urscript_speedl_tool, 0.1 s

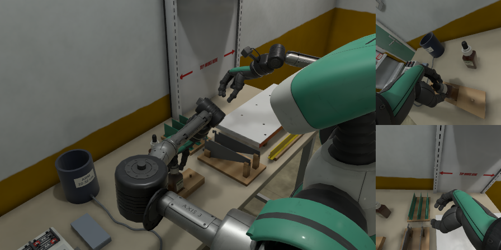R 119 559 1009, -45 87 -22, -44 0 90, 30, tips 15 24 125, 24 69 125, 7 69 125, -10 40 66, -21 39 59. L -60 647 742, 0 100 0, 100 0 1, 24, tips 15 -28 124, 24 -67 125, 7 -66 125, -10 -40 59, -21 -40 54. Base. Camera 767, -2 56 83, 100 3 0

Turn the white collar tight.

speedl(in_tool([0.000, 0.000, 0.000, 0.00, 0.00, 0.00]), a=5) # right
rq_move(174) # right
set_thumb([0.000, 0.000, 0.000]) # right
set_index([0.000, 0.000, 0.000]) # right
set_middle([0.000, 0.000, 0.000]) # right
set_ring([0.000, 0.000, 0.000]) # right
set_little([0.000, 0.000, 0.000]) # right
speedl(in_tool([0.000, 0.000, 0.000, -0.04, -0.01, 0.89]), a=5) # left
rq_move(231) # left
set_thumb([0.000, 0.000, 0.000]) # left
set_index([0.000, 0.000, 0.000]) # left
set_middle([0.000, 0.000, 0.000]) # left
set_ring([0.000, 0.000, 0.000]) # left
set_little([-0.003, -0.008, -0.012]) # left
set_base([0.000, 0.000, 0.00])
